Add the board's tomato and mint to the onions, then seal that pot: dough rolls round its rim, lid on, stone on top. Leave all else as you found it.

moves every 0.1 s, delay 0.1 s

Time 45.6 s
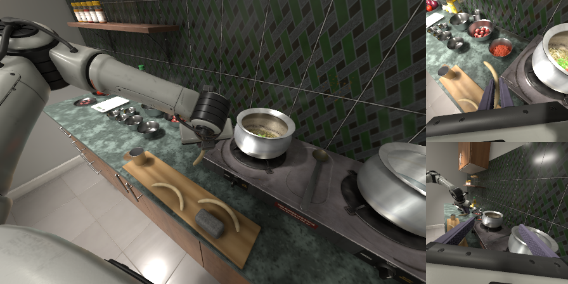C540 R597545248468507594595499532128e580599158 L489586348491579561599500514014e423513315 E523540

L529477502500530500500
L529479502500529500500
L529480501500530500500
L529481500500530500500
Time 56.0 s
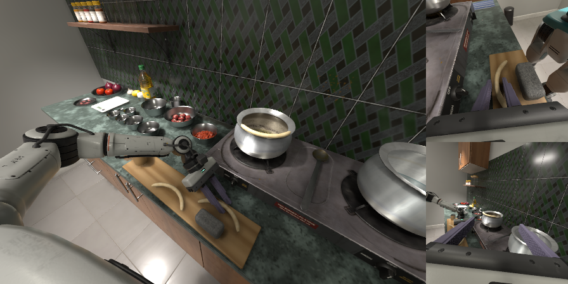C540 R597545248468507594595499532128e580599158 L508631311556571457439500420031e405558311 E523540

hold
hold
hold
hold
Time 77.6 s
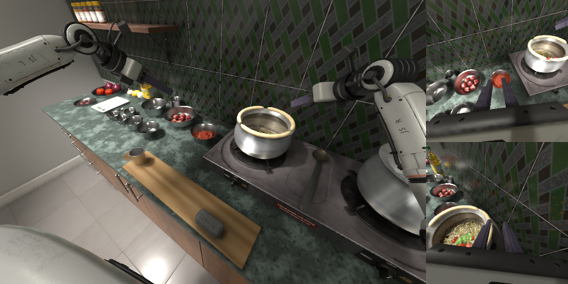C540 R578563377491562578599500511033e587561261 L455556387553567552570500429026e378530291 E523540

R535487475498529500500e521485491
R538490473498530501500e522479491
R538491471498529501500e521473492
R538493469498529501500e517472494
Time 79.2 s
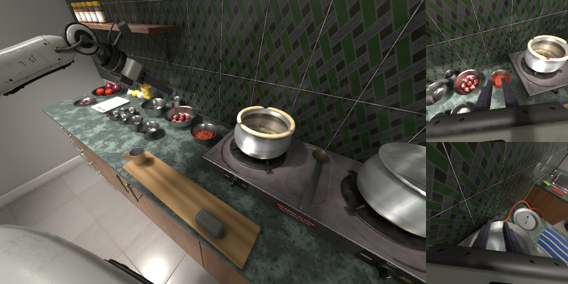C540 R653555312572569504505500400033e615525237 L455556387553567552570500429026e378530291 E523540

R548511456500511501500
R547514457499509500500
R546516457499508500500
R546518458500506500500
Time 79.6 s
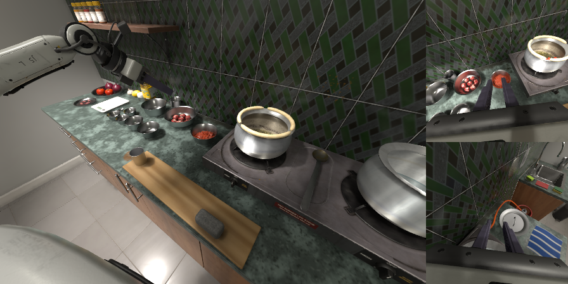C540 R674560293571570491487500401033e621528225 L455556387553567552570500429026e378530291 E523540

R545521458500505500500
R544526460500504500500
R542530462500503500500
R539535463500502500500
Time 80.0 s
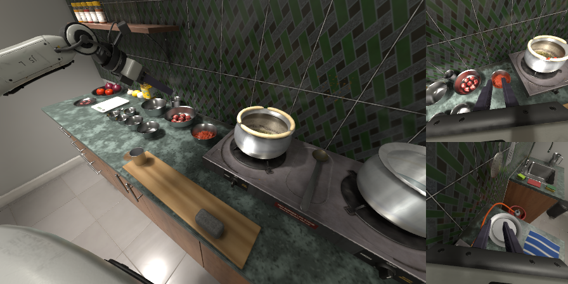C540 R694570274569571485479500402033e625533213 L455556387553567552570500429026e378530291 E523540

R536540465500502500500
R530546469500502500500
R524551475501502500500
R515553483501502500500
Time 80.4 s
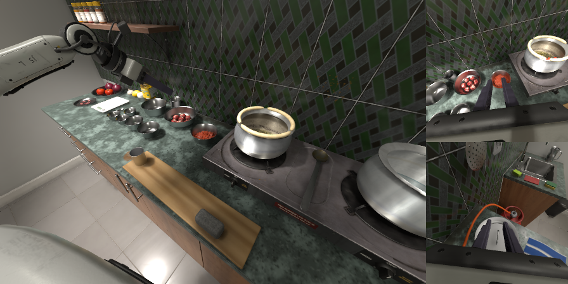C540 R710588259568571482476499403033e627539205 L455556387553567552570500429026e378530291 E523540

R507551489500502500500
R501539496
R498525499e499504503
R498512500e500501502
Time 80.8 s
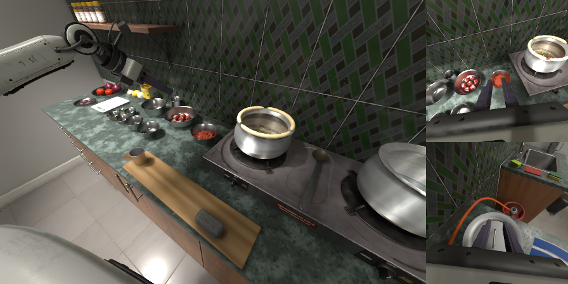C540 R715609253568571481473500404033e626546206 L454556387553567552571500429026e378530291 E523540

hold
hold
R500500501
hold
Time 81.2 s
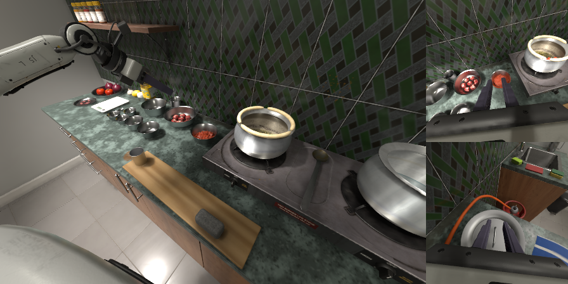C540 R714612253568571481473500404033e626546206 L455556387553567552571500429026e378530291 E523540

R500502500
R500510500
R500519500500499500500
R500528500500498500500
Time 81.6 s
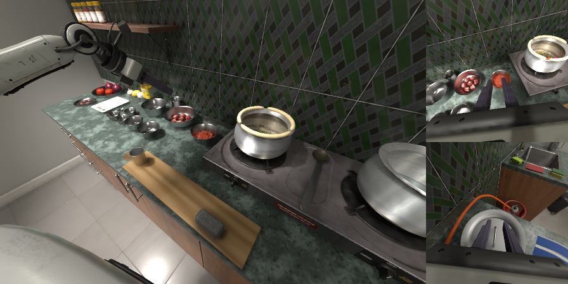C540 R714615254568571481473500404033e626548207 L455556387553567553571500429026e378530291 E523540

R500532501
R499528501500499500500
R500520500
R500513500
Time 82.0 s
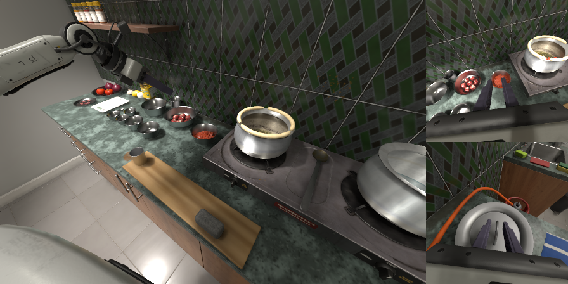C540 R714626254568571482475500403033e625552210 L455556387553567552571500429026e378530291 E523540

R500509500
R499505500
hold
hold
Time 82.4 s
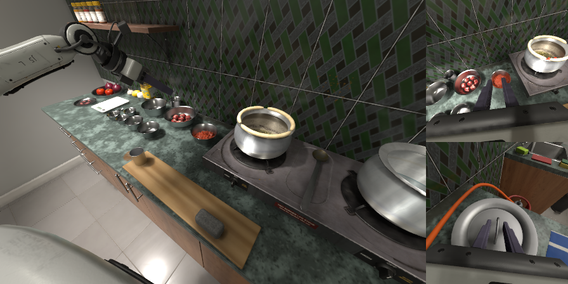C540 R714631254568571483475500403033e624554211 L455556387553567552571500429026e378530291 E523540

hold
R500500500500500500466
hold
hold
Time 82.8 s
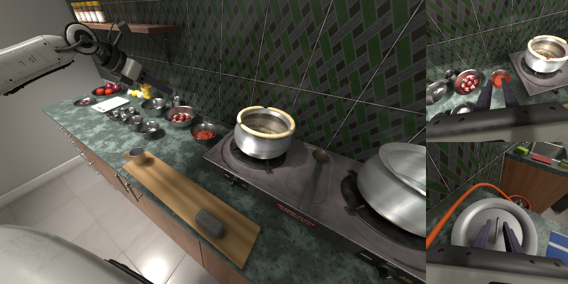C540 R714631254568571482475500403033e624554211 L455556387553567552571500429026e378530291 E523540

hold
hold
hold
hold
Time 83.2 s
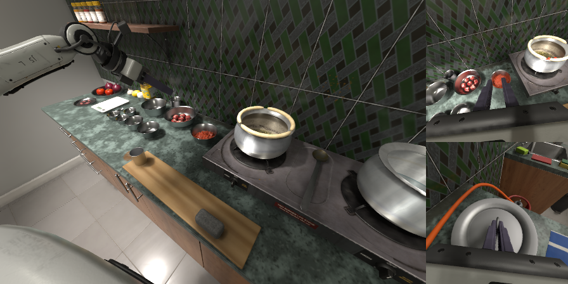C540 R714631254568571482475500403007e624554211 L455556387553567552571500429026e378530291 E523540

hold
hold
hold
R500491500
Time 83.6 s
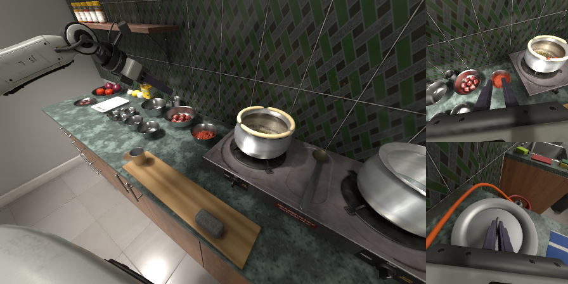C540 R714631254568571482475500403007e624554211 L455556387553567552571500429026e378530291 E523540

R500480500
R500465501
R498454502
R495444504500499500500
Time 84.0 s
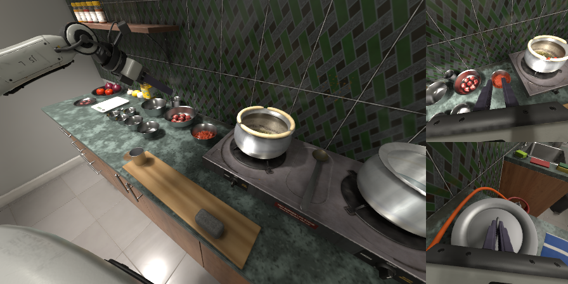C540 R714623254568571483475500403007e625551208 L454556387553567552571500429026e378530291 E523540

R492439506500497500500
R488438510500495500500
R483439513500494499500e502479488 Le500501500
R478441518500493499500
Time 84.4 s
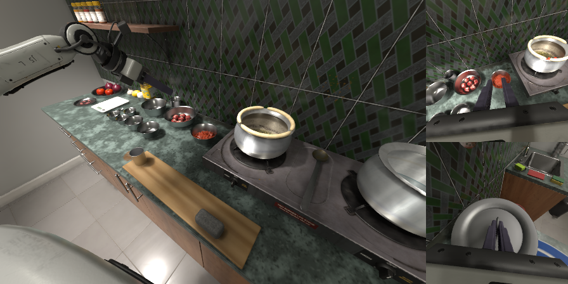C540 R710597257569571486480500402006e627542201 L455556387553567553571500429026e378530291 E523540

R474443521500491500500
R470447525500489500500
R467450527500488500500
R463454531500486500500
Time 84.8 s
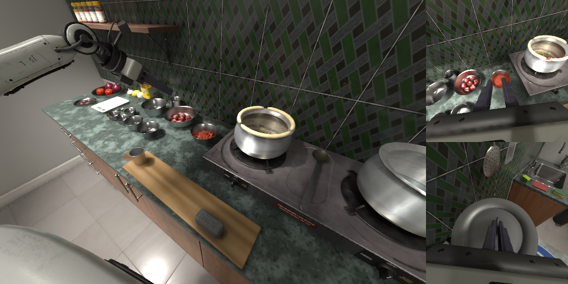C540 R699572265571571496493501400006e627535198 L455556387553567553571500429026e378530291 E523540

R459458534500485500500
R456463536500484500500
R454467537500484500500e497485513
R452470538500483500500e497486515
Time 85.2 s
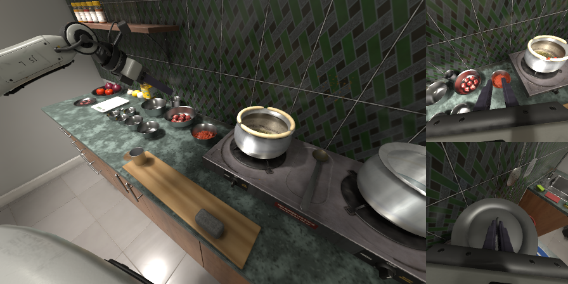C540 R681553280570571512516500401006e627530201 L455556387553567552571500429026e378530291 E523540

R450473539500482500500e497490516
R449478539500481500500e496490518
R448481540500480500500e495490519
R447483541500480500500e494490521
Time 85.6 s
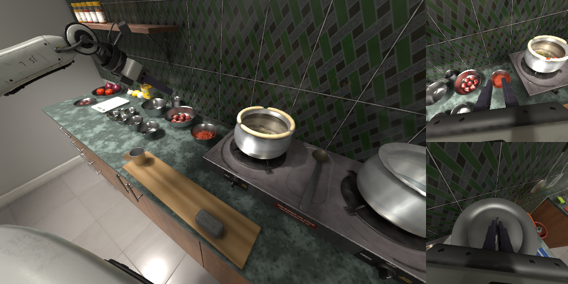C540 R659541296564571530542500409006e625524208 L455556387553567553571500429026e378530291 E523540

R446486541500480501500e493491522
R445490541500479501500e492493523
R445491541501479500500e491494524
R444494541501479500500e490494524
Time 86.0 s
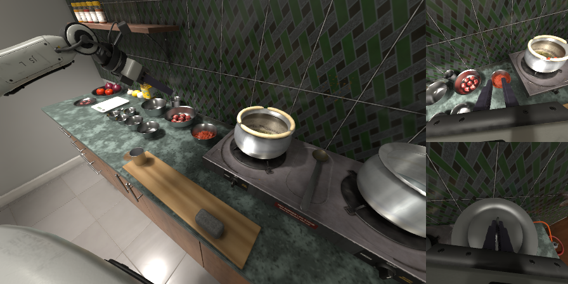C540 R635535315552571548568500427006e622520218 L454556387553567552571500429026e378530291 E523540

R444497541500479500500
R444499540500479500500
R443501540501480500500
R443504540501480500500
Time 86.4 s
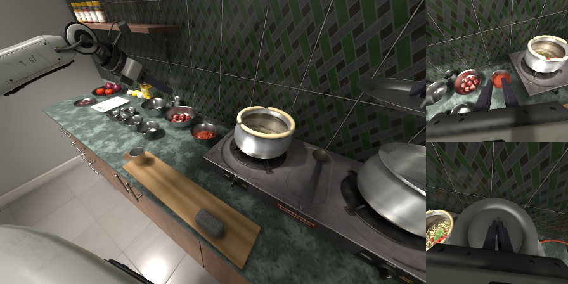C540 R611534333534571561588500452006e617518230 L455556387553567553571500429026e378530291 E523540

R444506539501480500500
R444509538501481500500
R445511538500481500500
R445516537500481500500
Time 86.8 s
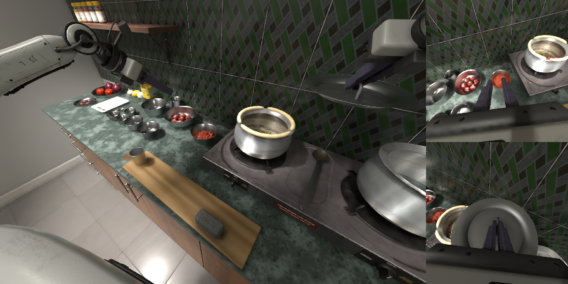C540 R582537352512571570599500484006e606520247 L455556387553567553571500429026e378530291 E523540

R446519536501482500500
R448524535501483501500
R452529533501484500500
R459535527501486500500
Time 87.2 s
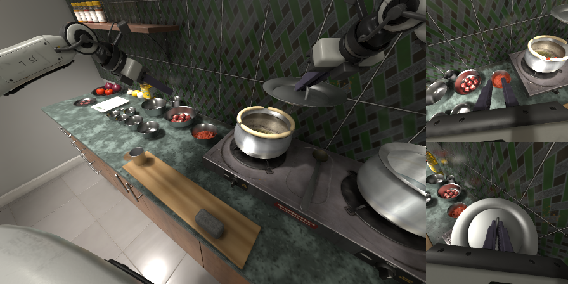C540 R561545366494571570600500508006e597524256 L455556387553567553571500429026e378530291 E523540

R469539520501488500500
R482533512500493500500
R493524505500498500500
R499512501
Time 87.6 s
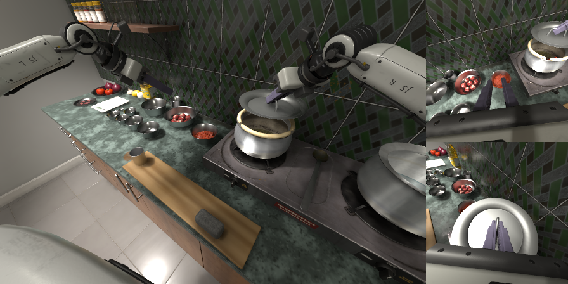C540 R547561375482571568597500525006e589532263 L455556387553567552571500429026e378530291 E523540

hold
hold
hold
hold
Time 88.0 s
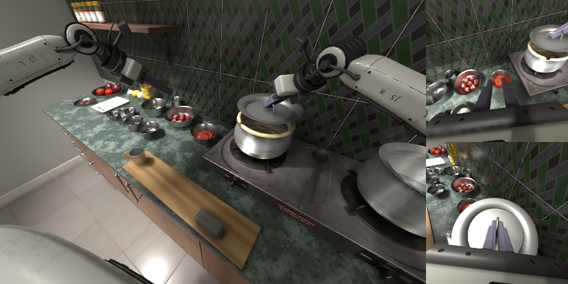C540 R547564376482571569597500525006e589534263 L455556387553567552571500429026e378530291 E523540

hold
hold
hold
hold
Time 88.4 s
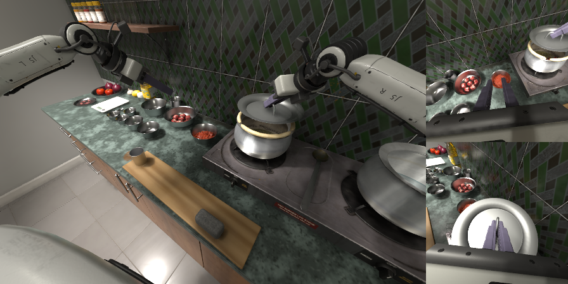C540 R547564376482571568597500525006e589534263 L455556387553567552571500429026e378530291 E523540

hold
hold
hold
hold
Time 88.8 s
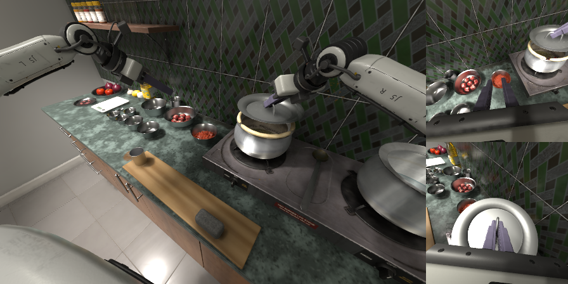C540 R547564376482571568597500525006e589534263 L455556387553567552571500429026e378530291 E523540

hold
hold
hold
hold
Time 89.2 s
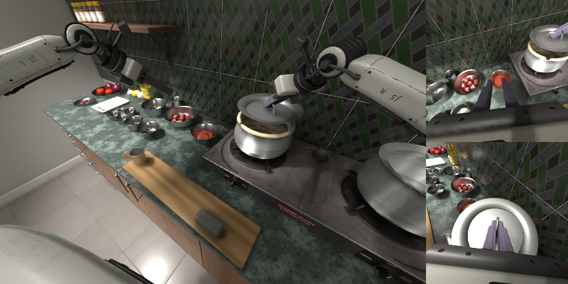C540 R547564376482571568597500525006e589534263 L455556387553567552571500429026e378530291 E523540

hold
hold
hold
hold
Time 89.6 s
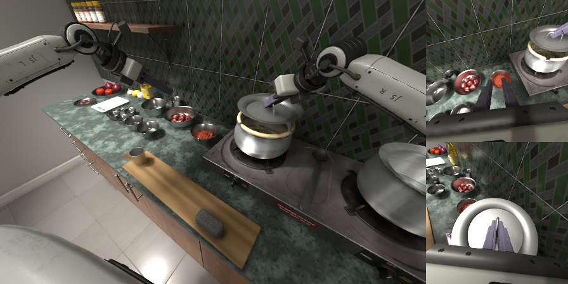C540 R547564376482571568597500525006e589534263 L455556387553567552571500429026e378530291 E523540

hold
hold
R499508499
R499516499
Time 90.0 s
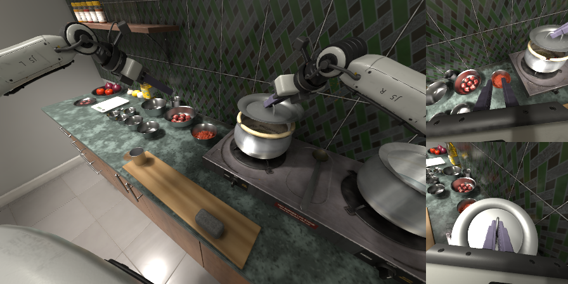C540 R547564376482571568597500525006e589534263 L455556387553567552571500429026e378530291 E523540

R499519499
R500516498500499500500
R500513498
R500509500
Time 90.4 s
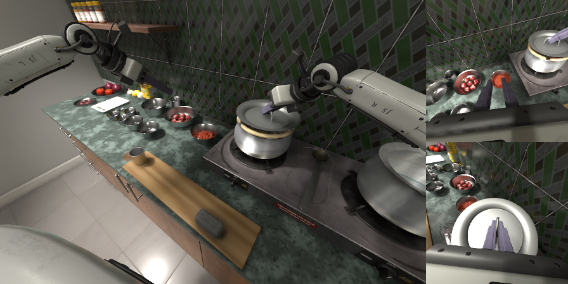C540 R546572375482571568597500526006e591539262 L455556387553567552571500429026e378530291 E523540

R500506500
R500504500
R500503500
R500503500
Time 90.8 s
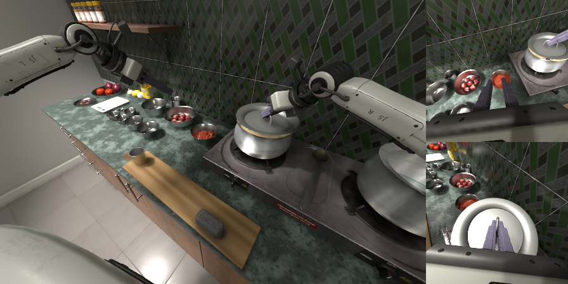C540 R546574375482571568597500526006e591540262 L455556387553567552571500429026e378530291 E523540

hold
R499502500501500500523
R499502500501500500500
hold
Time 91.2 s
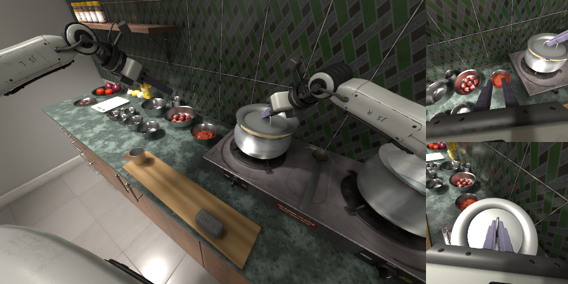C540 R546575375481571568597500526007e591540262 L455556387553567552571500429026e378530291 E523540

hold
hold
hold
hold
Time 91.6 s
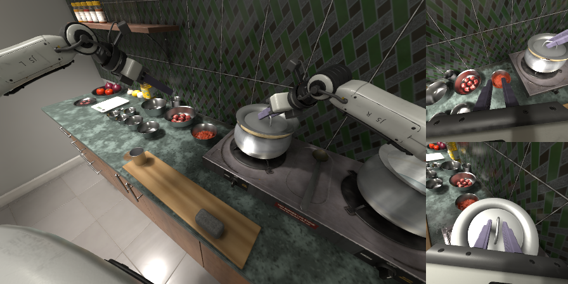C540 R546576375481571568597500526030e591540262 L455556387553567552571500429026e378530291 E523540

hold
hold
hold
hold
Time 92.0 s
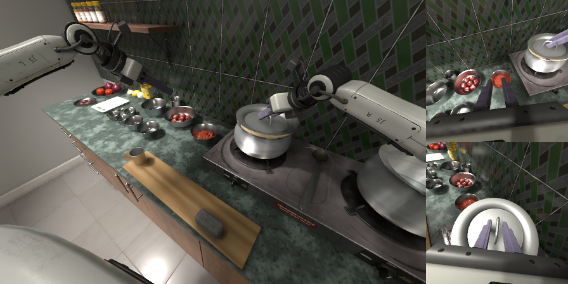C540 R546576375481570568597500526030e591540262 L455556387553567552571500429026e378530291 E523540

hold
hold
hold
hold
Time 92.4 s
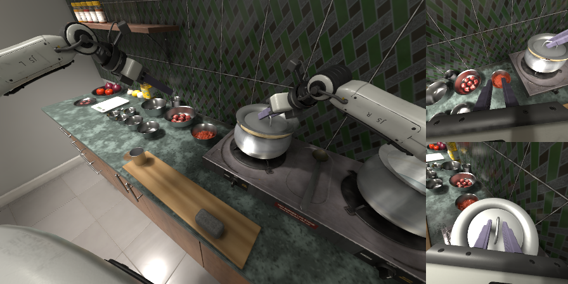C540 R546576375481570568597500526030e591540262 L455556387553567552571500429026e378530291 E523540

hold
hold
hold
R500490500
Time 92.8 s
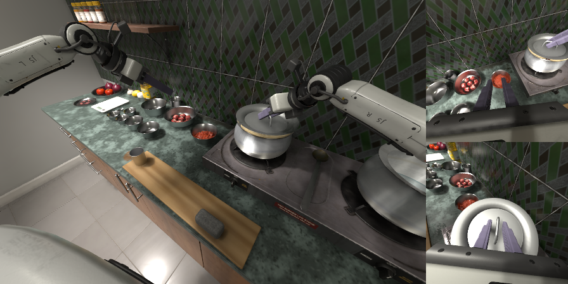C540 R546576375481570568597500526030e591540262 L455556387553567552571500429026e378530291 E523540

R500479499500500500540
R498466495500499500540
R494460488500497500540
R488467474500494500540e513482491
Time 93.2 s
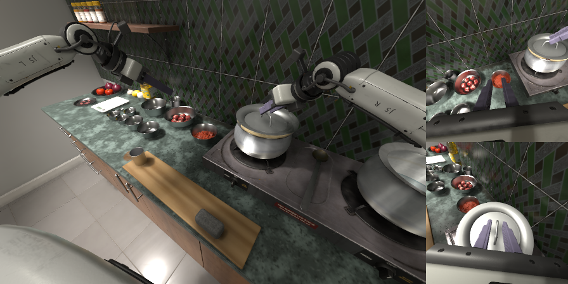C540 R546567374481570568596500526030e591536262 L455556387553567552571500429026e378530291 E523540

R481481460500491500537
R477497451500489500500
R474510446499488500500
R474519445499488500500
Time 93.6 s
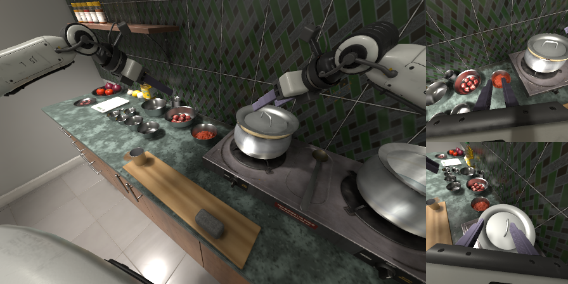C540 R538558359473570566593500538075e599532256 L455557387553567552570500429026e378530291 E523540

R474524446499488500500
R474529448499488500500
R474532449499489500500
R474534450499489501500
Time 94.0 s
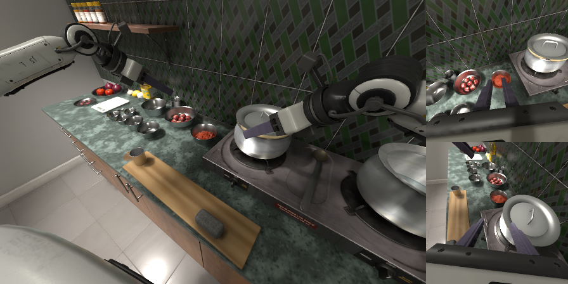C540 R527567335463570561585499553075e608539248 L455557387553567552570500429026e378530291 E523540

R474535452499489501500e510517486
R475537453499489500500
R475538455499489500500
R474540457499489500500
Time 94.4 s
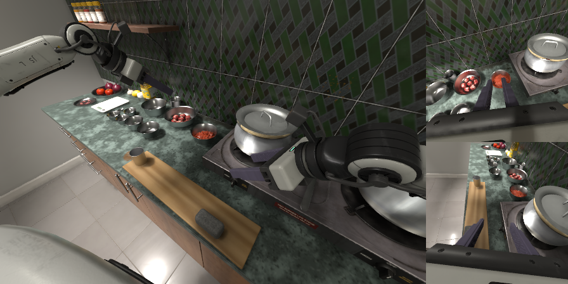C540 R516582314453570553575500566075e612547241 L455556387553567552570500429026e378530291 E523540

R474541460499490500500
R475541466500490500500
R478539473500491500500e494523498
R484530484500494500500
